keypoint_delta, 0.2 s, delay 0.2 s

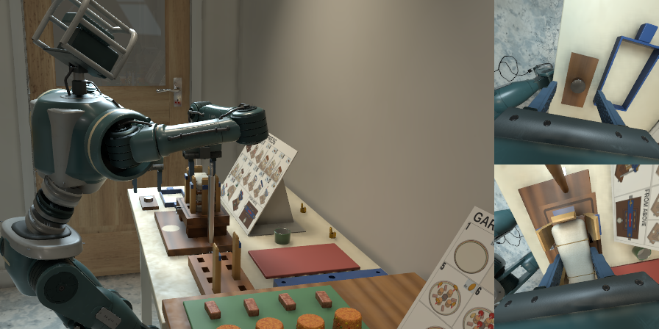R -123 486 1639, 1 100 -1, 96 -1 28, 50. L -335 599 1894, 0 100 0, 96 0 28, 72. Base. Camera 658, 1 26 97, 100 -3 0

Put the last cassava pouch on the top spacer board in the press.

R500501499489500499511500505 L500500500500500500500500500 B500500500
